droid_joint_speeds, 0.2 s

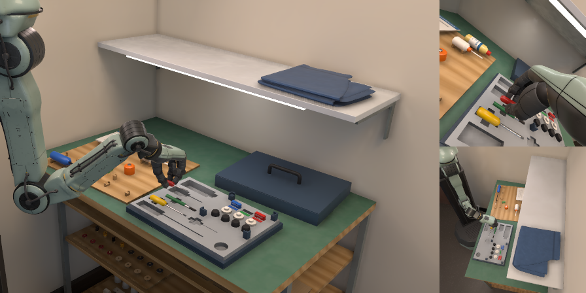R joints 4 -4 134 35 -95 -35, 474 108 906, 12 13 -98, 69 70 18, 11, tips 19 40 149, 31 70 150, 8 71 149, -14 52 68. Torso joints 611. Base. Camera 467 -1253 1625, 11 91 -40, 99 -9 6

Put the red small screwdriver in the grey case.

[0.59, 0.33, -0.42, 0.39, -0.12, -0.39, 1.00, 0.010, 0.005, 0.001, 0.000, 0.000, 0.000, 0.000, 0.000, 0.000, 0.000, 0.000, 0.000, 0.000, 0.000, 0.000, 0.00]
